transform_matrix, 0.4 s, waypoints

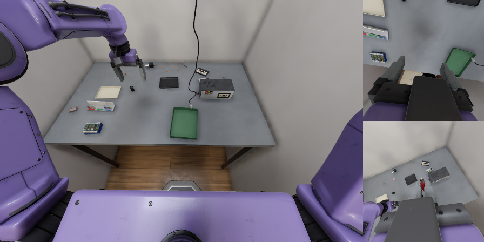R 568 -37 563, 70 -17 -70, -24 -97 0, 10. L 589 233 243, 0 0 -100, 0 -100 0, 94. Camera 120 1 611, 54 1 -84, 1 -100 0
right matrix: 0.679 -0.236 0.695 0.568 -0.162 -0.972 -0.172 -0.037 0.716 0.004 -0.698 0.563; gripper: 0.010
left matrix: 1.000 0.000 0.001 0.589 0.000 -1.000 0.000 0.233 0.001 0.000 -1.000 0.243; gripper: 0.094

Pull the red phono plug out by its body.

right matrix: 0.679 -0.236 0.696 0.568 -0.162 -0.972 -0.171 -0.037 0.716 0.004 -0.698 0.563; gripper: 0.000
left matrix: 1.000 0.000 0.001 0.589 0.000 -1.000 0.000 0.233 0.001 0.000 -1.000 0.242
